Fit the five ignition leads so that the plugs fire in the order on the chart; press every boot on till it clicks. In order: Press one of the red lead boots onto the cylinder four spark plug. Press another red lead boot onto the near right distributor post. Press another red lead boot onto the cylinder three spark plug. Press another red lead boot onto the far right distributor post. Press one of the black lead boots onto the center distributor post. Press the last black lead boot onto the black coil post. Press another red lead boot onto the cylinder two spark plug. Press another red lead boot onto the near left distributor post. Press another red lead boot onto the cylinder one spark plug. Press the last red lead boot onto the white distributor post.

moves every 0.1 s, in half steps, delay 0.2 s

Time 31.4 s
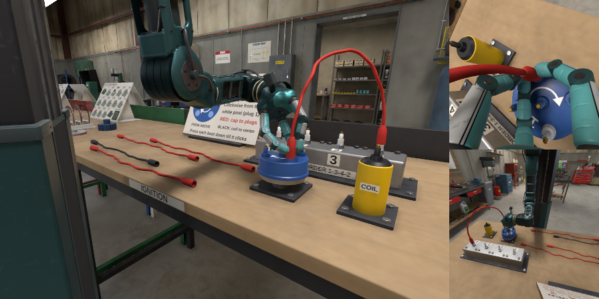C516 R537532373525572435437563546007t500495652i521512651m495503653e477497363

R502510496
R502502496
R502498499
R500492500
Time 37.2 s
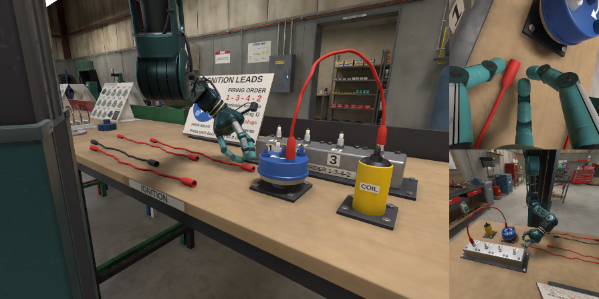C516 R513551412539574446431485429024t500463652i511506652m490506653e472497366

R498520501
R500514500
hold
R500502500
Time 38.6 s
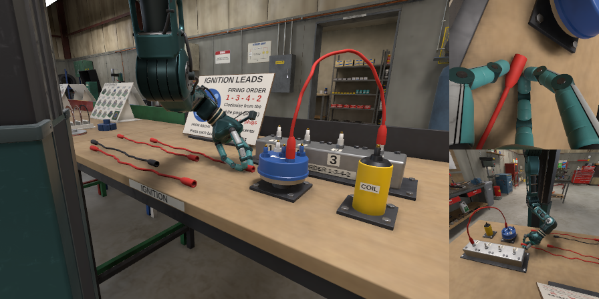C516 R512555412539575446431486429014t500470653i507504654m494504654e472497366

Rt500505498i490494494m509495495
Rt500517492i476486482m524486482
Rt500527485i465480468m535480468
Rt500521490i470483475m530483475
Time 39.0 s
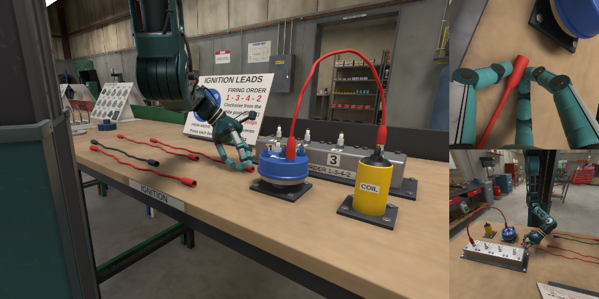C516 R512555412539575446431485429010t500474653i506504654m494504654e472497366

Rt500521490m528484476
R500498500
R501486502
R501470502
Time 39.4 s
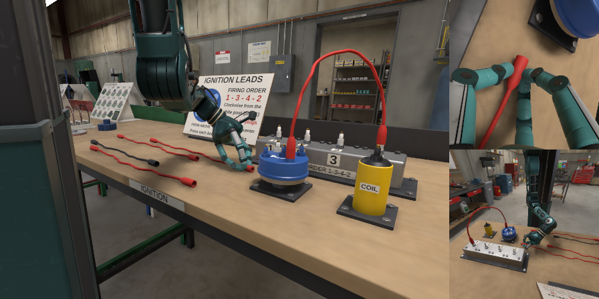C516 R512555412539575446431485429007t500475652i504502653m495503653e472497366

R504456502510496498500
R507450503522488497500
R511460505535482495500t500521490i470483474m531482473
R513474508545480495500
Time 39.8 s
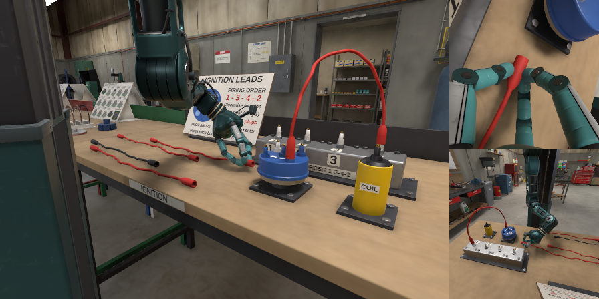C516 R513550413540576449431487428007t500476651i504502653m494503653e472497364

R516478509553486495500t500524488i467481470m534480469
R520470511554492497500t500527485i465480465m537479464
R527462511555502498500t500526486i465480466m536479465
R534456510554510501500t500527486i465480465m536479464
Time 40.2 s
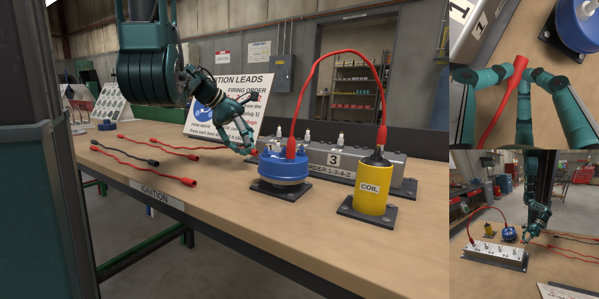C516 R515544415547586478440513421007t500476651i504502653m494503653e471497348

R540452509554516504500t500528485i463479463m538478462
R545452508552522505500
R547456511552526508500
R547460516550526509500t500525487i466480467m535480466
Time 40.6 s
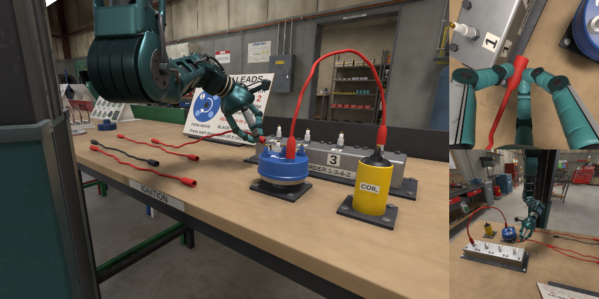C516 R522535418546588510436540434007t500476651i504502653m494503653e467496338

R548464520550526512500t500524488i467481469m534480468
R549468522548528513500t500519491i472484476m529483475
R553472520546530517500
R555476513543532519500
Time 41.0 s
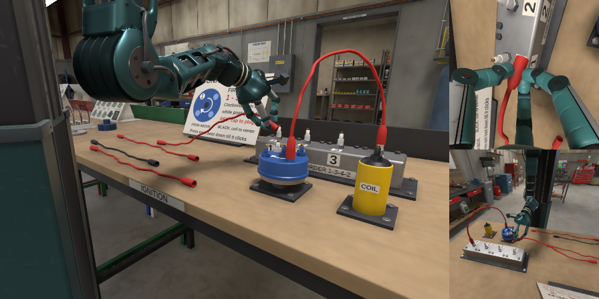C516 R533526423544583535422554469007t500476651i504502653m494503653e463496340

R560478502539536521500
R564478494535540522500
R566478486532542522500
R566480476532544522500t500522489i469482472m533481471
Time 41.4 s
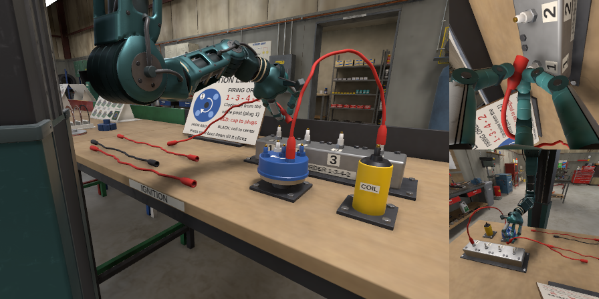C516 R544521425543576549412546505007t500476651i504502653m494503654e465497347

R565482467531546520500t500519491i472484476m530483475
R564482463529546521500t500521490i470483474m531482473
R564486458528546519500t500524488i467481469m534480468
R562490452528544519500t500527486i465480465m537479464
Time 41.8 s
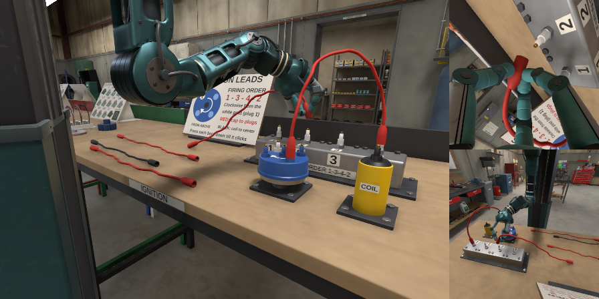C516 R556517421546572552412530537007t500476651i504502653m494503654e469497352

R555500452526542516500t500526486i465480466m536479465
R547508455522538514500t500521490i470483474m531482473
R530520469514528510500t500519491i472484476m529483475
R515522483507516507500
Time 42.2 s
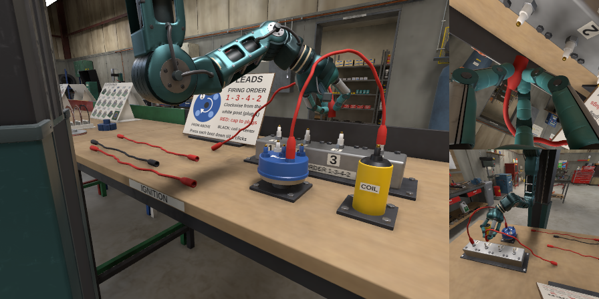C516 R569515412553568551426508566007t500476651i504502653m494503653e475497357

R504516492
hold
hold
hold
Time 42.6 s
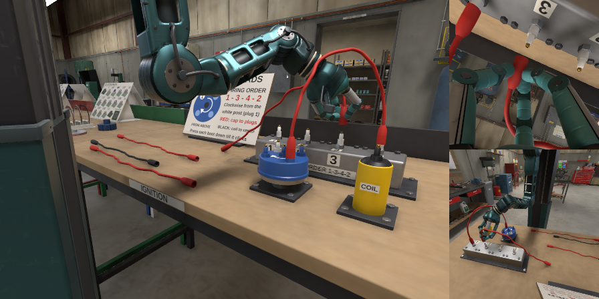C516 R574519407556567548435499576007t500476651i504502653m494503654e476497358

hold
hold
hold
hold
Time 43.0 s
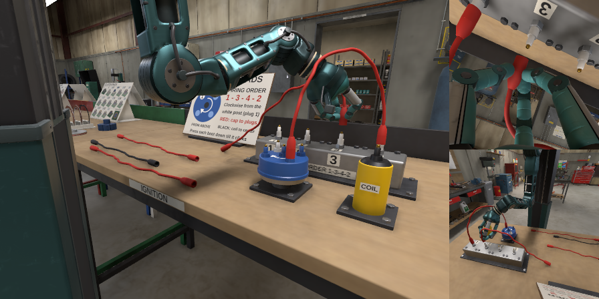C516 R574519407556567548435500576007t500476651i504502653m494503654e476497358

R500502500
R501508502502504506500
R504514502502506510500
R505516504
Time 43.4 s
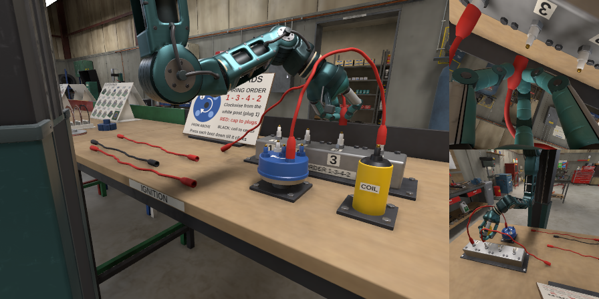C516 R573519407556567548435500576007t500476651i504502653m494503654e476497358

R504518502499502503500
R500520500
R497520499
R497522499
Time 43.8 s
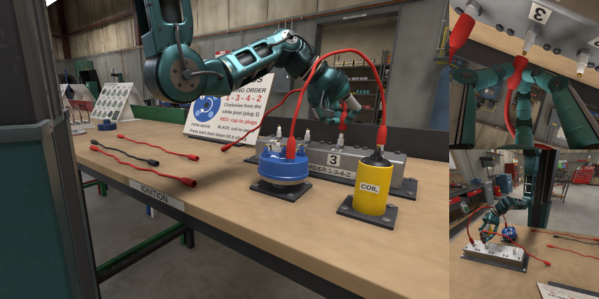C516 R574522407554570547437496578007t500476651i504502653m494503654e478497359

R500520500
R501518502t500521490i470483474m531482473
R503522501t500524488i467481469m534480468
R504522502t500526486i465480465m537479464
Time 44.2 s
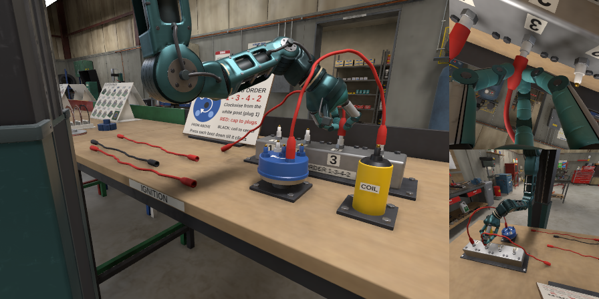C516 R574526407555569547437496578007t500476651i504502653m494503654e477497358

R504526502t500528485i464479463m538478462
R504530502
R504532502
R505532504
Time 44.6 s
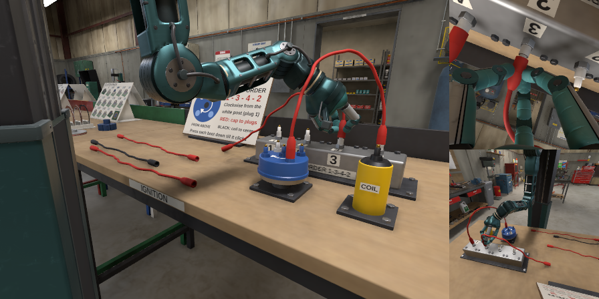C516 R574527408555568547437497578007t500477651i504502653m494503653e477497358

R505528504
R504518502
R504510502
R503504501
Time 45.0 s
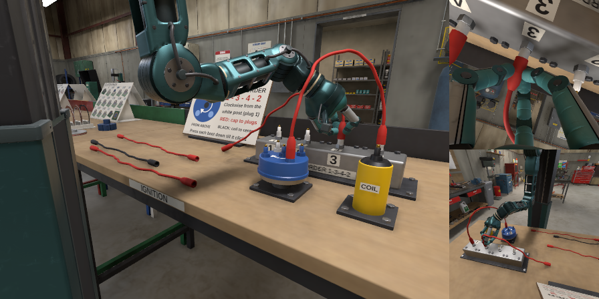C516 R574528407556568547437497578007t500477651i504502653m494503653e477497358

R500498500
hold
hold
hold
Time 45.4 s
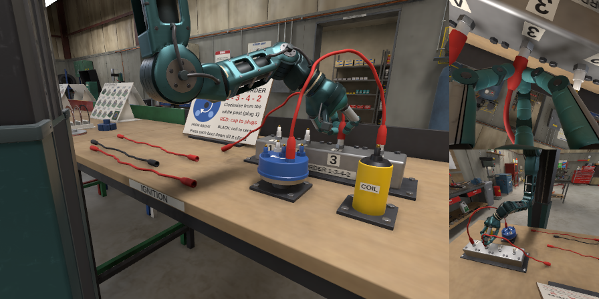C516 R574528407554570547437496578006t500476651i503502652m495503653e477497358

Rt500525487i467481468m534480467
Rt500520491i473484476m529483475
hold
Rt500487500i503501498m498501498
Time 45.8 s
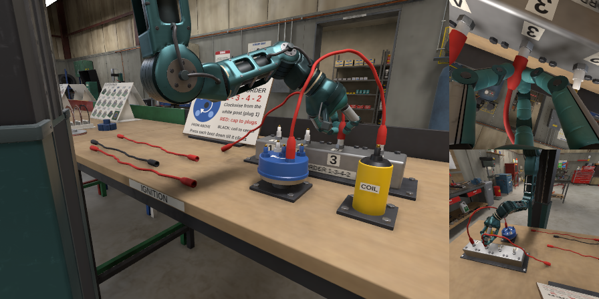C516 R574528407554570547437496578006t500476651i504502652m495503653e477497358

Rt500483499i506504500m495503499
Rt500485498m496502499
Rt500489500
Rt500500502
Rt500503503
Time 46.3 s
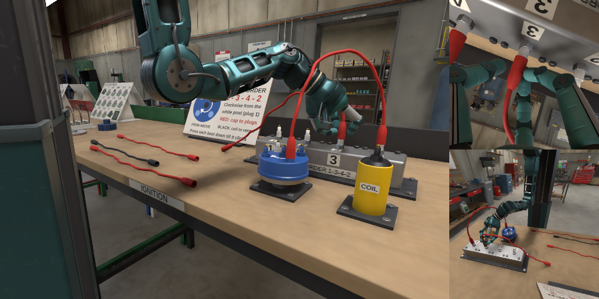C516 R574528408554570547437496578024t500461649i509505652m490506652e477497358

hold
hold
hold
hold
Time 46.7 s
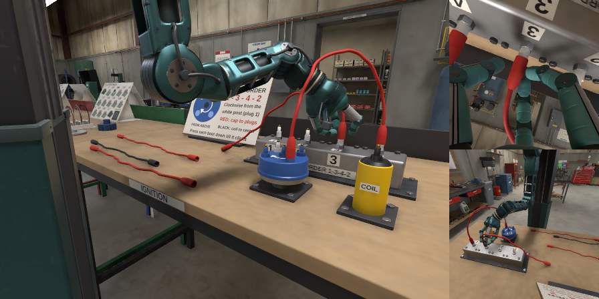C516 R574528407554570547437496578024t500463652i510506653m490506653e477497358

R493488493
R478478489498498501500
R447476500497492502500
R417482521492482506500
R394498544487474506500
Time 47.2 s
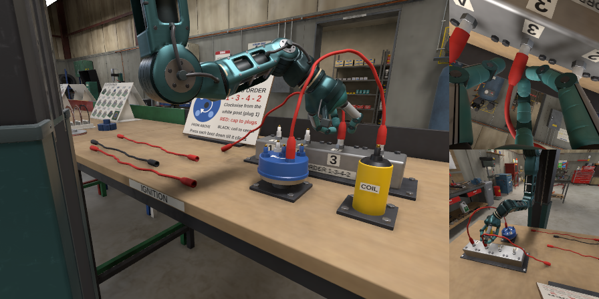C516 R571525406553570547437497577024t500463652i510506653m490506653e474497356

R385514558486468507500
R382526562483464507500
R380528559481462508500
R376530552480460506500
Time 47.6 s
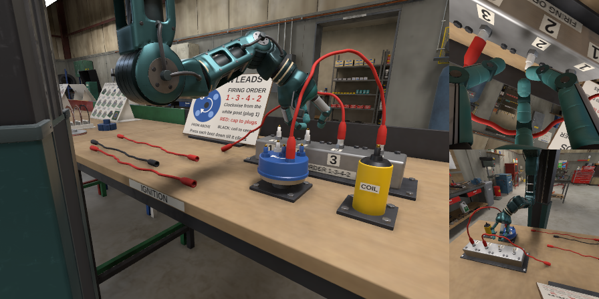C516 R552525414543576549426499567024t500463652i510506653m490506653e469497352

R374530546482458505500
R370528541482454503500
R373524545485454503500
R392512565492456506500
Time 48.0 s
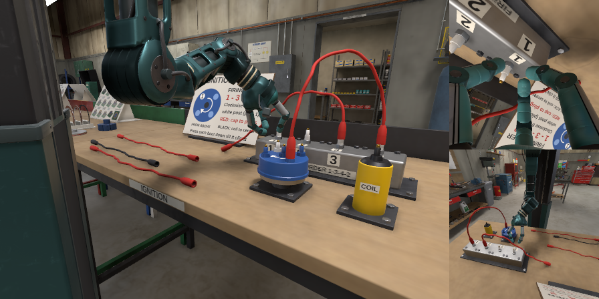C516 R527531425528584547411504545024t500463652i510506653m490506653e468497347

R416498590498460511500
R448484611497466514500
R475480622490470514500
R488498613474474511500
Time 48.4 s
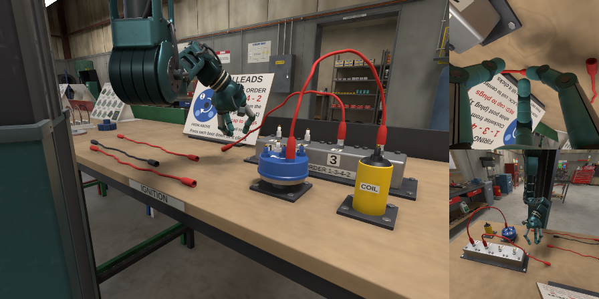C516 R503533440508588547401503513024t500463652i510506653m490506653e471498354

R490520597460476509500
R493532573459482504500
R500534553470490502500
R503536529483496500500
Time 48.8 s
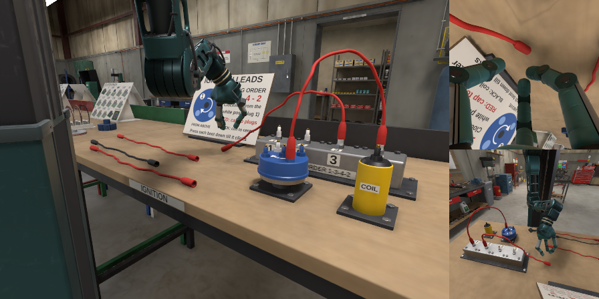C516 R499535461494596528400496495024t500463652i510506653m490506653e476492383

R504532512493498500500
R501520502
hold
hold
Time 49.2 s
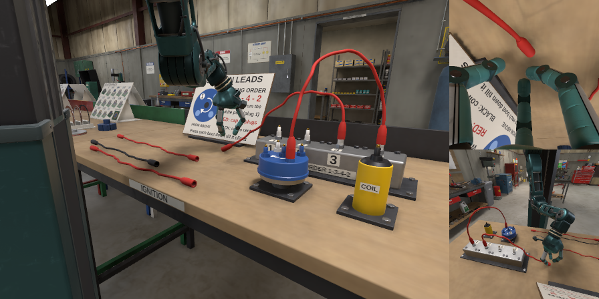C516 R500542467493598516400495492024t500463652i510506653m490506653e477489391

hold
Rt500510500i509505500
Rt500512503i508505499
Rt500513502i508505499
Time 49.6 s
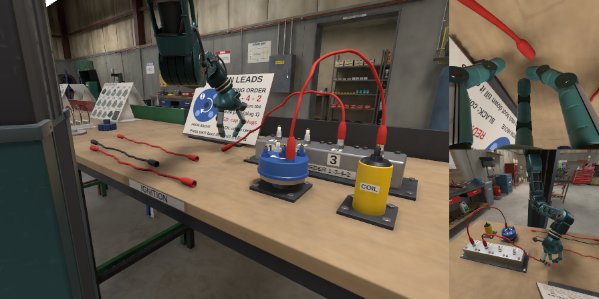C516 R500542467493598517400495492024t500463652i510506653m490506653e477489390

Rt500515500i510506500
Rt500514498i511507501
Ri512507501
Ri509505500
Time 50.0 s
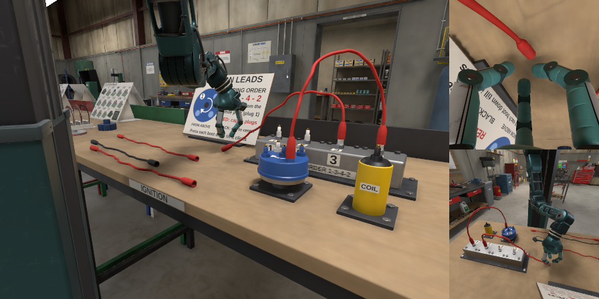C516 R500542467493598517400495492021t500478654i519511652m490506653e476489390

hold
hold
hold
R507514500503496508500
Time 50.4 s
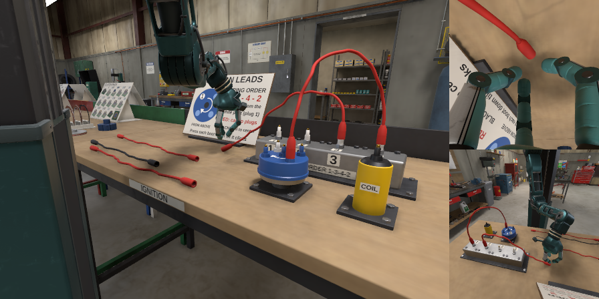C516 R500542467493598517400495492023t500488653i531518652m490506653e477489390

R513528501506494513500
R516538499506494513500
R513536498506494508500
R509532496503496505500
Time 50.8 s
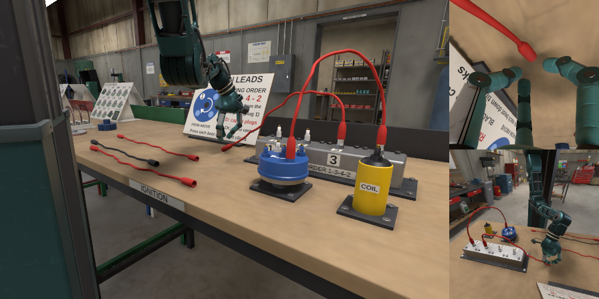C516 R501545467489598519401490490024t500488653i532518652m490506653e478490389

R507526495
R503518498
R503512498
R502506499
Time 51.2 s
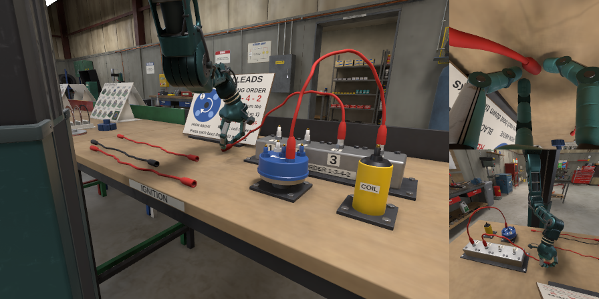C516 R503552466484596521402486487024t500488653i532518652m490506653e479490388

hold
hold
Rt500503500i498499500m503498500
Rt500505500i496498500m505497500
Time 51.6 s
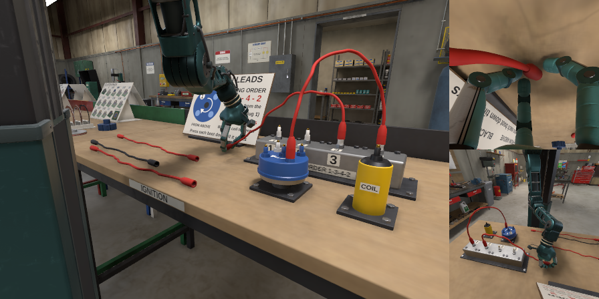C516 R503553466484596521402487487024t500488653i532518652m490506653e479490388

Rt500505500
Rt500505500i496498501m505497500
Ri496498500
Rt500504499i496498500
Ri495497500
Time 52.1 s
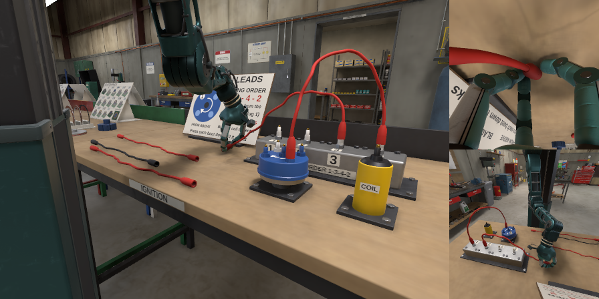C516 R503553466484596521402487487016t500492653i528516652m493504654e479490388

Ri495497500
Ri498499500
Rt500514492i486492493m518490488
Rt500525484i472484483m531482474
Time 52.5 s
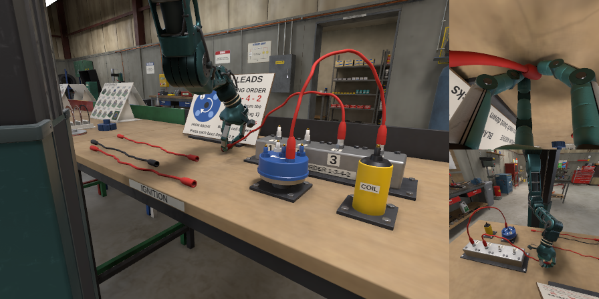C516 R503553466484596521402487487012t500493654i524514653m493504654e479490388

Rt500532476i463479473m539477460
hold
Rt500524483i471483482m531482472
R500498500t500521486i474485485m528484476
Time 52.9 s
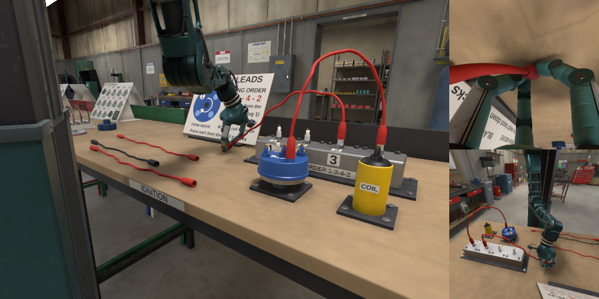C516 R503553466484596521402487487006t500496652i522513651m496502653e479490388

R500486500
R503468498
R514448478495502493500
R525434451488502486500
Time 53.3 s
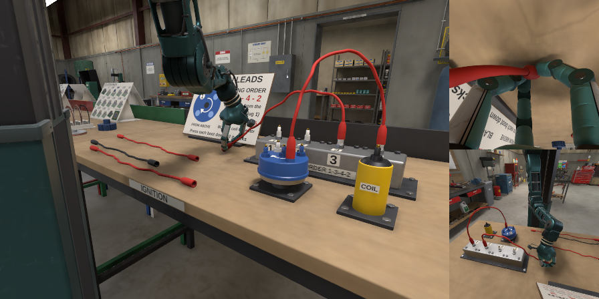C516 R503552466484596521402487487006t500496652i522513651m496502653e479490388

R536438419480504478500t500522485i472484484m530483474
R548450394473508472500t500525482i469482480m533481469
R553456383474512469500t500528480i466480477m535480465
R554454382474512469500t500529478i465480475m537479462
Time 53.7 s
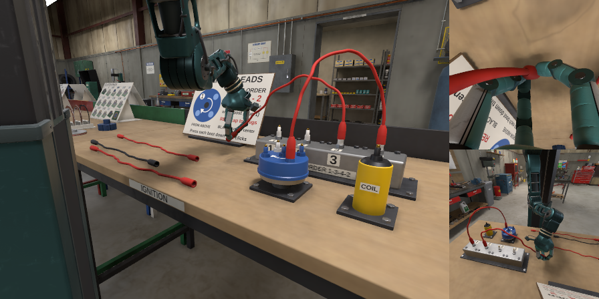C516 R508540457493599514401495489006t500496652i522513651m496502653e479492383

R556458381476512468500
R560464380474514467500
R566468381474516467500
R571470385476516466500
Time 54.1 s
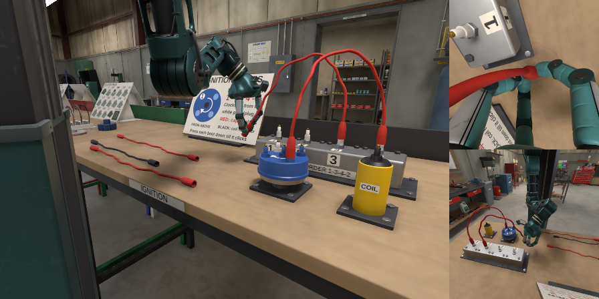C516 R520531433515599497401515496006t500496652i522513651m496502653e476495373

R572466387475516464500
R568464387475518464500
R558468391474518467500
R547478399477518470500
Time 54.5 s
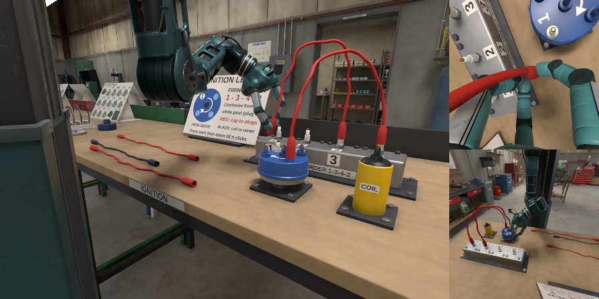C516 R536523406538589476408540503006t500496652i522513651m496502653e474497360

R529496429482512478500
R514516461489506488500
R507518485
hold
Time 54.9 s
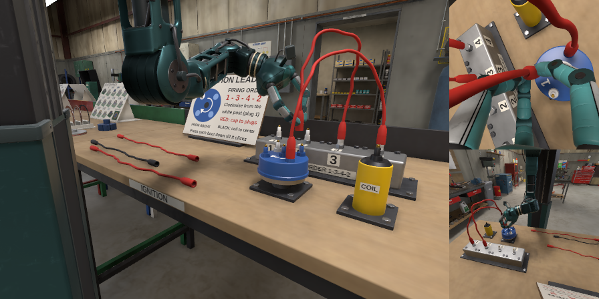C516 R544520388549578461417555506006t500496652i522513651m496502653e471498354

hold
hold
hold
hold
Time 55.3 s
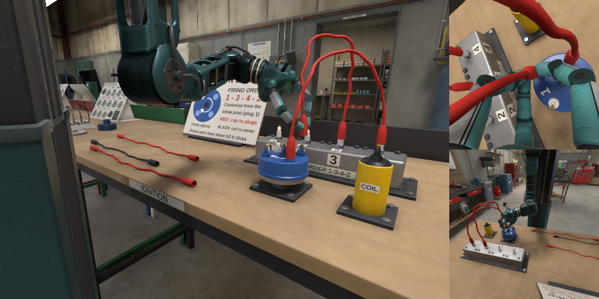C516 R545522386550576459418557505006t500496651i522513651m496502653e471498353

hold
R502502499508506504500
R503506498516510509500
R502508499515508507500
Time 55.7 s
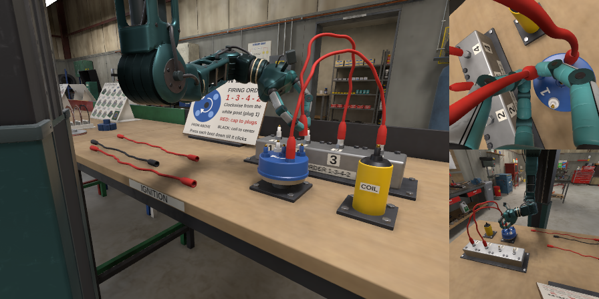C516 R545522386550576459418557505006t500497651i522513651m496502653e471498353

R500510500
R500514500
R500518500
R500520500i465480476
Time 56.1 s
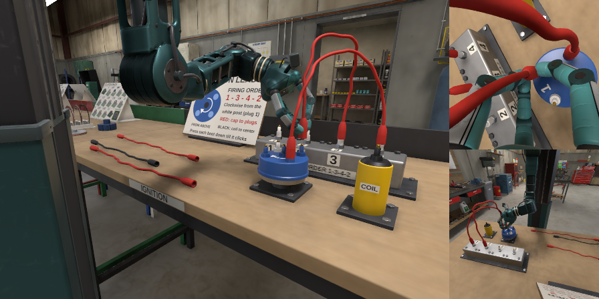C516 R545524386545581463416553514006t500496651i522513651m495503654e471498354

R500520500
R500520500
R500520500
R502518499
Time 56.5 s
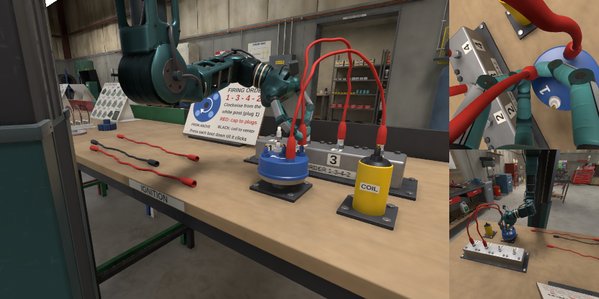C516 R545528386545581463416553514006t500497651i522513651m496502653e471498354

R501520497
R502520496
R503524498
R505526497
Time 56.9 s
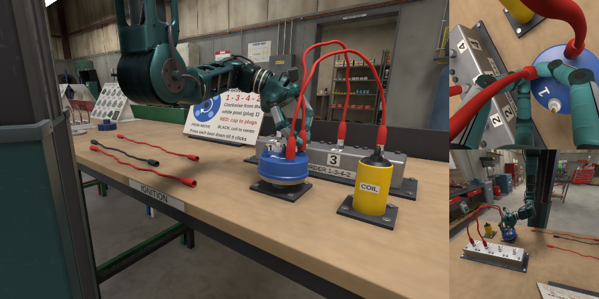C516 R545531386546581463417554514007t500496652i522513651m495503654e471497353

R505524497
hold
hold
R503512498
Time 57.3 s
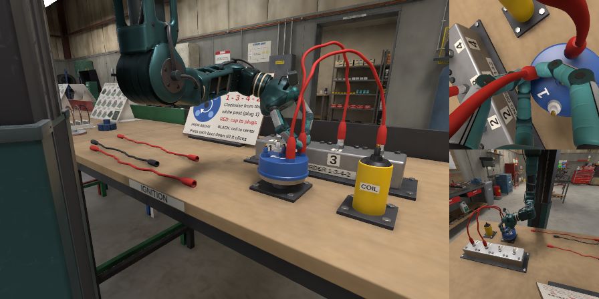C516 R545532386546581463417554513007t500496652i522512650m495503654e471497354

R503506498
R502500499
R500494500
hold
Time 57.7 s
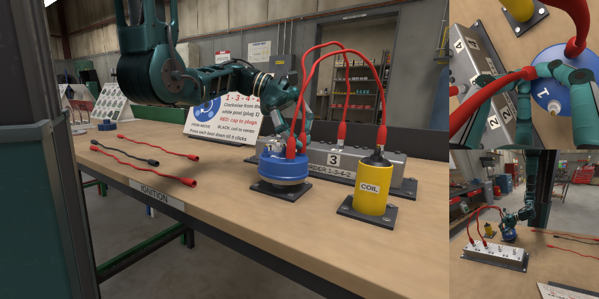C516 R545532386546581463416553513007t500496652i522512650m495503654e471498353

hold
Rt500513491i482490490m524486479
Rt500492501i510506499m493504500
Ri509505498
Ri508505498m496502499
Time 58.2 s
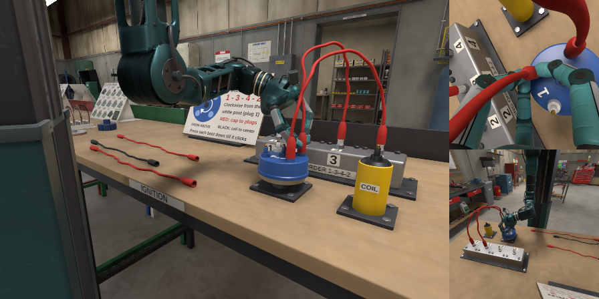C516 R545532386545581463416553514007t500495652i522513651m495503654e471498353

Ri510506500m498501499
Ri504502502
R500500500i501501503
hold
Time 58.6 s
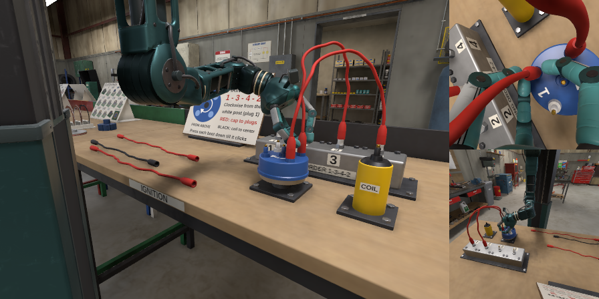C516 R545531386545581463416553514024t500488653i533519649m490506653e471497353

Ri498499502
hold
hold
hold
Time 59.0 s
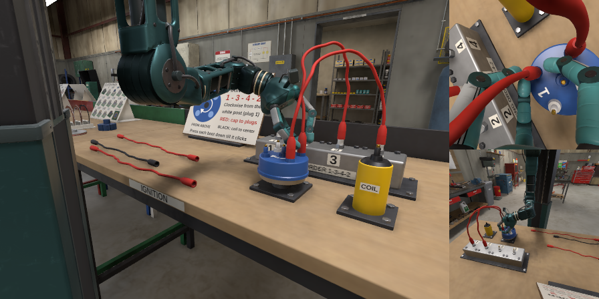C516 R545531386545581463416553514024t500488653i532519652m490506652e471497353

R490494510
R474488523
R451480541
R429478559498498501500
R409480573493492507500
